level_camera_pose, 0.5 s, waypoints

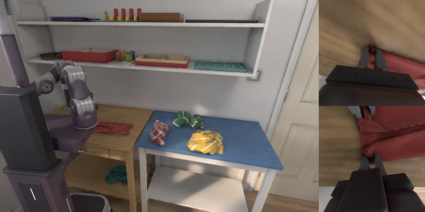R -561 719 1119, 3 95 31, 100 0 -10, 20. L -545 720 1239, -1 100 -7, 100 1 5, 21. Base. Camera 1537, 0 42 91, 100 -1 0
R360680530503595531600500490020 L364680560499600493600501505021 B500500500

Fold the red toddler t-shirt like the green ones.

R361680529502595531600501490008 L365680560500600493600501505007
